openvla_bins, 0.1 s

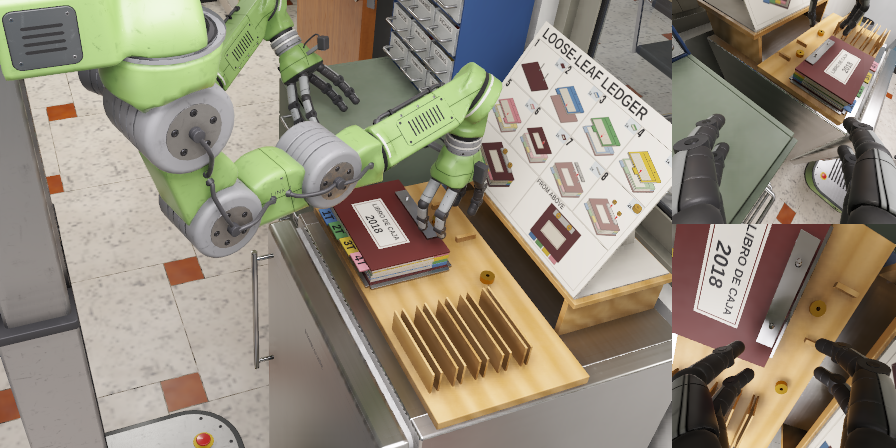R 200 -15 1438, -5 76 65, 68 -45 58, 78, tips 18 -51 147, 18 43 146, -18 43 147, -18 -44 147. L -14 -221 1636, 52 85 12, -53 43 -73, 126, tips 18 74 147, 18 -74 147, -18 -74 147, -18 74 147. Base. Camera 1015, 5 -76 -65

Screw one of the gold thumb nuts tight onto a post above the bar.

134 132 124 129 118 118 121 128 130 128 128 125 128 128 125 128 128 131 128 128 128 128 128 128 128 255 128 128 128 128 128 128 128 128 128 128 128 128 128 128 128
